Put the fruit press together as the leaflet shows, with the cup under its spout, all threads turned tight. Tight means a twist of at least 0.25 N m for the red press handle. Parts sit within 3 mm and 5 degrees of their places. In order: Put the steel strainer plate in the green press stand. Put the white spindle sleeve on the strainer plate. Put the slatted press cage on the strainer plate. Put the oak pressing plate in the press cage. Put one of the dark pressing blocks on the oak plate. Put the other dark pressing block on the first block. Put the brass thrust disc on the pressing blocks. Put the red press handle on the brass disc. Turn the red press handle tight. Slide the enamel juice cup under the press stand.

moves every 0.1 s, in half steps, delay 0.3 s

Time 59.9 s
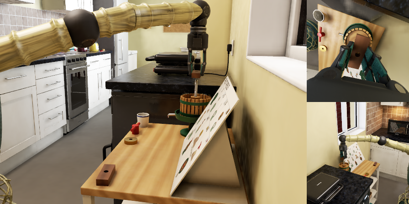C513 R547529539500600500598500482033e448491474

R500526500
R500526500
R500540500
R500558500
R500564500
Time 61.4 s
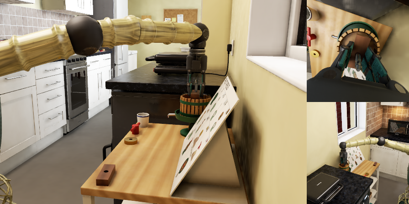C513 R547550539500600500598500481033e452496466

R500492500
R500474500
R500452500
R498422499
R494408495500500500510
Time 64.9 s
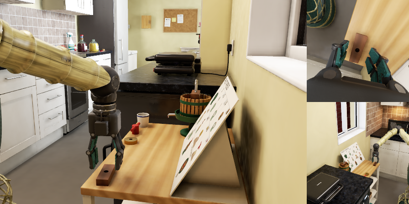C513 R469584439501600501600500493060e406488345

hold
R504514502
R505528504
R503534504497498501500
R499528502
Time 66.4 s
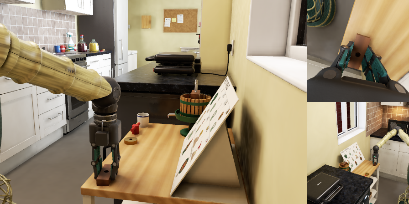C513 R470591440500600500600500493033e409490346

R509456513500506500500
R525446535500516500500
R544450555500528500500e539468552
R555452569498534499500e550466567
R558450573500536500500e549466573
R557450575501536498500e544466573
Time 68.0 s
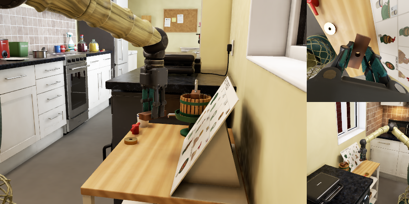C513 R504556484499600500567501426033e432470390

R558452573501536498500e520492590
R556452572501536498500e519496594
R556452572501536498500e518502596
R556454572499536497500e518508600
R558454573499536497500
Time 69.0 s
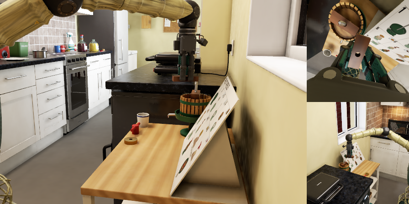C513 R536531524499600501504501400033e443470444

R530502539499518497500
R515502519
hold
R501500498500500500500
hold
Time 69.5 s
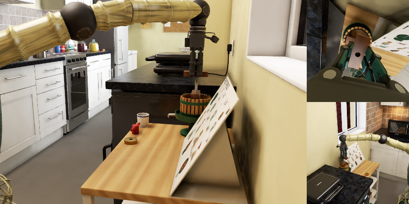C513 R547529538500600500481500402033e446486474

hold
hold
hold
R500508500
R500518500
R500522500
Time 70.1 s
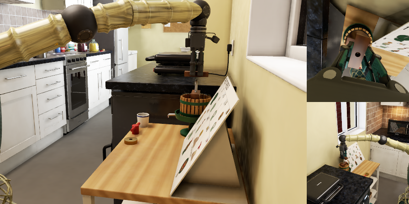C513 R547529539500600500481500402033e446487476

R500522500
R499530502e506508483
R499540502
R500544500
R500542500
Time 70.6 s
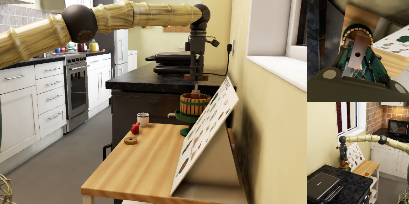C513 R547534538500600500481500402033e446488475

R499534502
R499524502
hold
R500502500
hold
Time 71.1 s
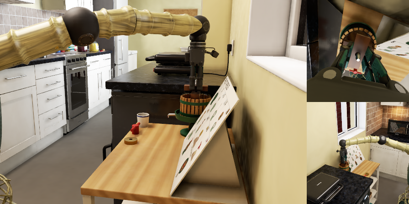C513 R547544539500600500481500402033e448490471

hold
R500502500500500500516
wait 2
R500498500
R500486500
R500464500
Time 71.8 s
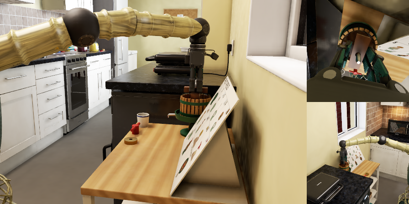C513 R547546539499600500481500402050e448490471

R494440499501498498500
R485422495500494500500
R468428484500488500527e486446464
R444454477500480500500e482426422
R427482467500474500500e479420396
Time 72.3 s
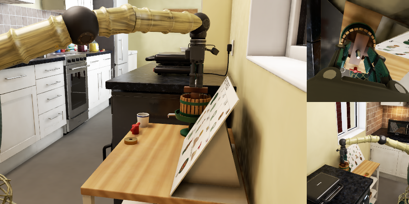C513 R547539539500600501482501402050e447488471

R417512464500470500500e481434393
R415540465501466503500
R417560466501466503500
R423568467501466503500
R424570469499468502500e496494427
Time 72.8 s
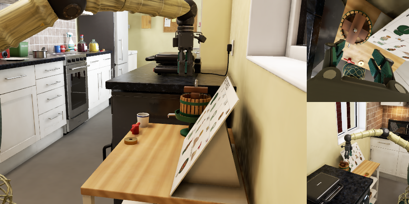C513 R532530532501600500501500400077e442470452

R426570468499468502500
R426572468501468503500
R426570468501468503500e498508441
R426570470499468502500e498510445
R428570469499468502500e500514451
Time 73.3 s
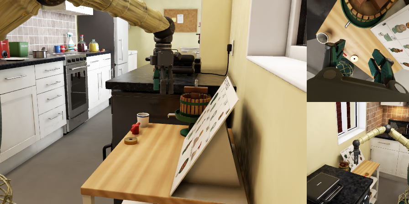C513 R511547523501600500532500405077e439464430

R430574470499468502500e502518454
R435576473499468502500e505522462
R444582477499468502500e510528471
R457578483499470502500e513530482
R476562490500476500500e513528491
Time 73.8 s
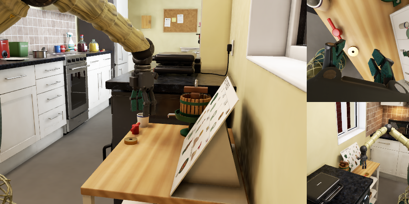C513 R491566515501600500559500419077e439467415

R490542497500486500500
hold
R500504500
R500500500500500500500
hold
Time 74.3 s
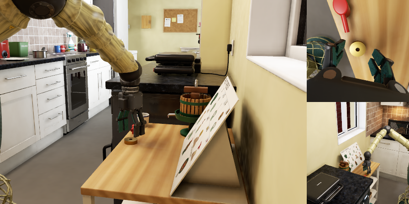C513 R482585511500600500576500435077e442474411

hold
hold
R500512500
R503526499
R502532501
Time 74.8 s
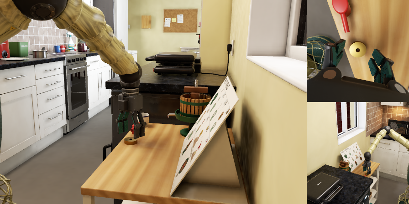C513 R482585511500600500576500436077e442474411

R500524500
R500512500
hold
hold
R500500500500500500463
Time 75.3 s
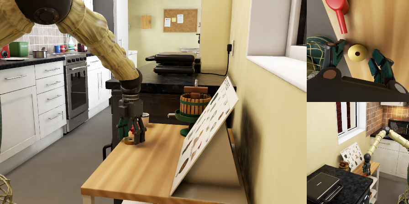C513 R482591511500600500576500436077e443476413

hold
hold
hold
hold
hold
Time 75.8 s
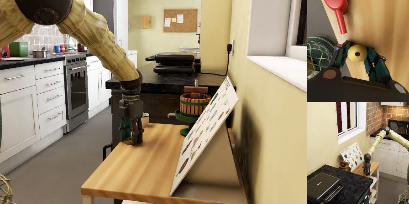C513 R482592511500600500576500436049e443476413

R502476501e497498492
R509454504
R528432511
R548422521
R558420526e499490520
R562420528e504496524
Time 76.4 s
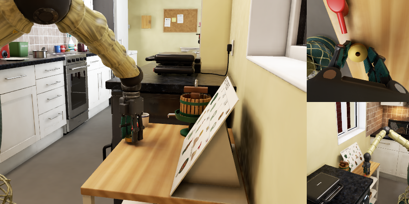C513 R483587511500600500576500436049e443475412

R565422527
R566424530
R567424531e506498543
R567426531
R569426527
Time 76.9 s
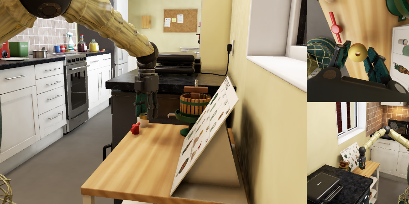C513 R498566517499600500576500436049e442472418

R567426531
R567426531e509508560
R568428529
R573434529
R575440534
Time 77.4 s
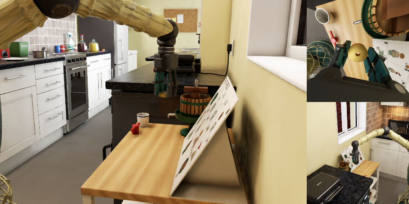C513 R517546525499600500577501436049e444472432

R575462534
R575482533
R565494527
R547502523
R527502513
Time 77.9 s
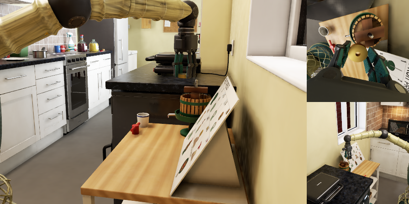C513 R536530534499600500577501436049e446478455

R512502503
hold
hold
hold
hold
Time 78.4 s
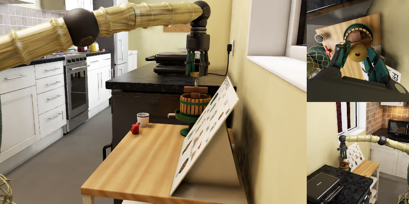C513 R547530538500600500576500436049e447490475

R497506501
R497516501
R498522499
R498524499e508508484
R500528500
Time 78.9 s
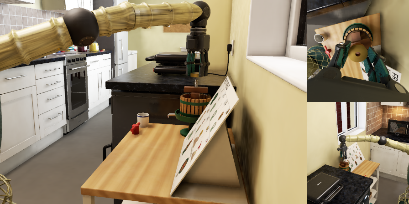C513 R547531539500600500577500436049e447490474

R499534502
R499530502
R498522499
R498510499
hold
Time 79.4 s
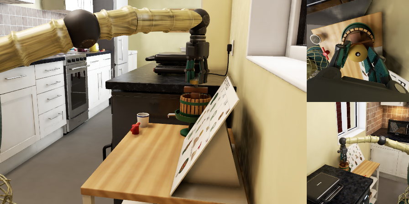C513 R547538539500600500576500436049e449492470

hold
R499500502500498500517
hold
hold
hold
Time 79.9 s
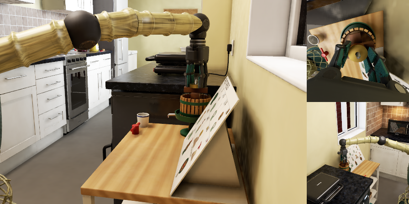C513 R547541538500600500577500436049e450492469

R498488499
R498468499
R489448499
R469436500500496500500
R445446500500492500488e488440443
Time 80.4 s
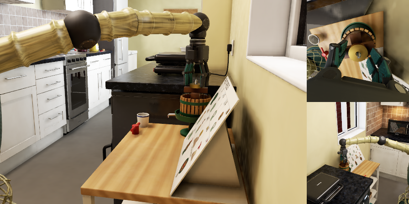C513 R547540539500600500577500436066e449492469

R423472498500488500500
R412506497501484503500
R414536498501484503500
R418556500501484503500e497480429
R424570501501484503500e501496438
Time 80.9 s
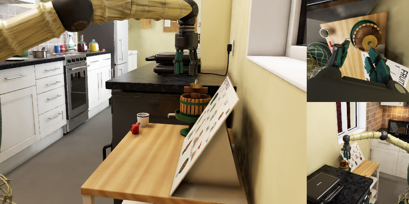C513 R534529538501600500581499442054e446479459

R428574501501486503500e502502450
R429578499499486502500e503506457
R431578500500484500500e503508462
R436578500502484501500e503508470
R436578498501486503500e505514476
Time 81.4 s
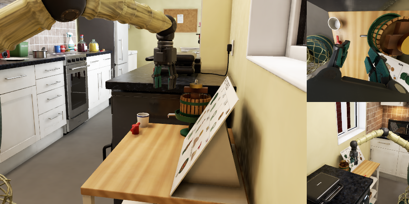C513 R513545538500600500589500454054e445473441

R436580500499486502500e508518479
R437580500499486502500e509518487
R440574500500486500500e508516488
R449564500502488501500
R462546499502492501500
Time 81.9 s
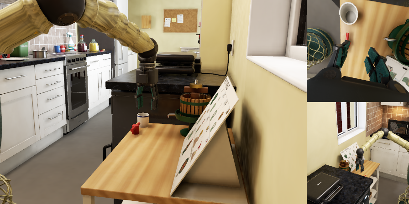C513 R495567538500600500594500467054e446476433

R478528500499494502500
hold
R497502501
hold
hold
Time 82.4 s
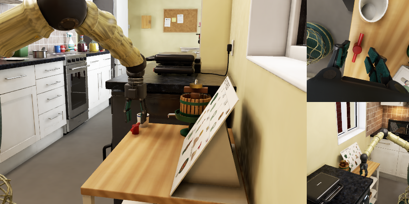C513 R485580537500600500597500475054e448479432

hold
R500518500
R501538498e510520503
R500544500e511524501
R500536500e508518502
R500520500501500498500
hold
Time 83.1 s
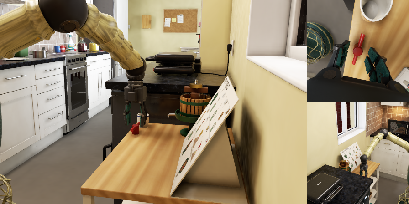C513 R485584537499600500597500475054e449481432

hold
R500498500500500500465
hold
hold
hold
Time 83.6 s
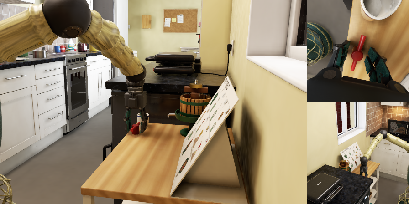C513 R485589537500600500597500475054e450484433

hold
hold
hold
hold
hold
hold
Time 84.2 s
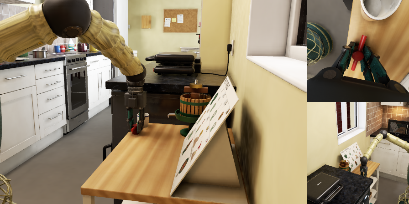C513 R485589537500600500597500475027e450484433

R503476499500498500500
R509454500500492500500
R521442502500480500500e495492491
R532444502500470500500e500504491
R539446501500464500500e503506495
R539446501500462500500
R542446501500462500500
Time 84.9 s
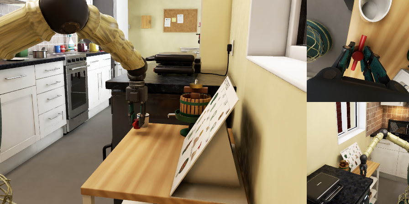C513 R487581537500600500598500482027e449481432

R542448501500462500500
R542448501500460500500
R539448501500462500500e503506508
R541448502498462499500e504510511
R542448501498460499500
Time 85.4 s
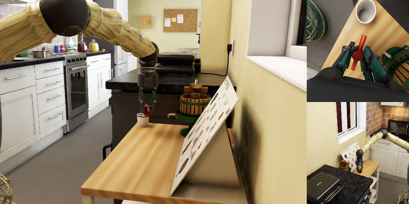C513 R498567537499600500599500517027e449482431

R542448501500462500500
R541446502501462498500
R542448501501462498500
R540448500500462500500e503506521
R541446502500460500500e503508526
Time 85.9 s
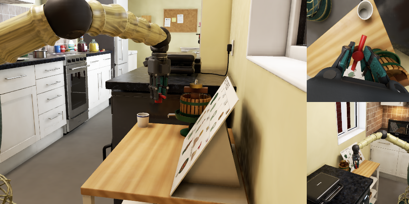C513 R510553538499600500586501551027e450484435

R542450501500460500500e503504530
R542452501500462500500e501502534
R544456501499462497500e501504538
R547460501499462497500
R546466502500462500500
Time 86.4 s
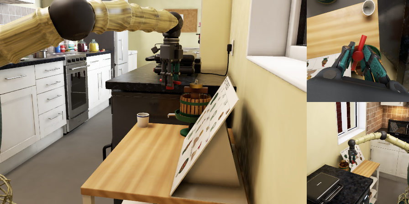C513 R521539538499600500561500579027e450485441

R550470502500462500500
R553476501499462497500
R555484502499462497500
R553490501500464500500
R544498501500472500500
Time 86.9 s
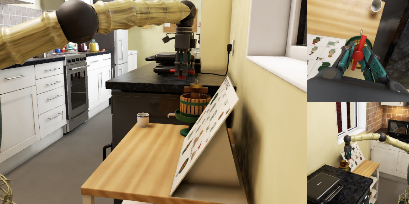C513 R534529538499600500530500596027e450487454

R530502502499480497500
R515500501499490497500
hold
hold
hold
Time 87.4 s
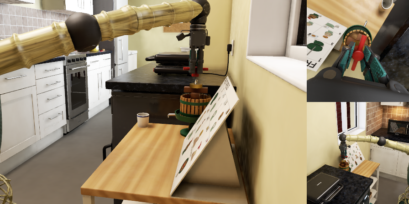C513 R547527538499600500501500600027e449494473

hold
R498508499
R496518498
R496522498
R497520501500506500500
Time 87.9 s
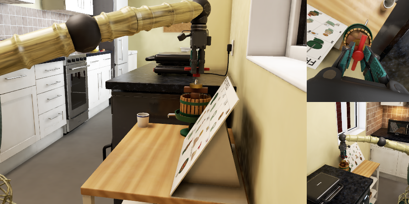C513 R547527538500600500500500600027e449494475

R499510502500538500500e503510490
R496506500500572500500
R496504500500590500500
R496504500500594500500
R496504500499594502500
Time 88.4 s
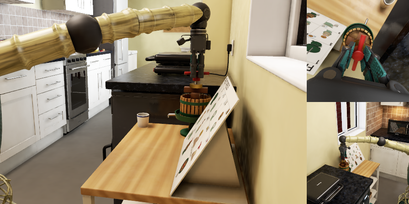C513 R547531538500600500512500599027e450495471

R496504498501594503500e500502500
R496504498502594501500
R496504498500596500500
R496504498500594500500
R496504500499588502500e500504500
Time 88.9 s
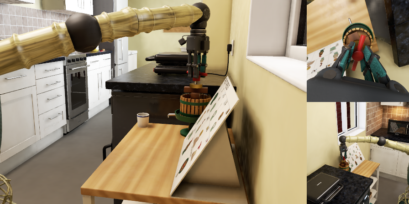C513 R547532538500600500582500557027e450494471

R496504498499556502500
R496504498499520502500
hold
hold
R498506499499502502540
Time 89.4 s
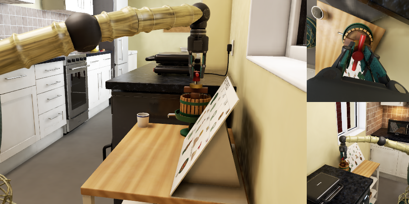C513 R547532538500600500599500485027e450494471

R498508499499502502540
R500508500499500502540
R498506495500500500540
R486504480500500500520
R469500458
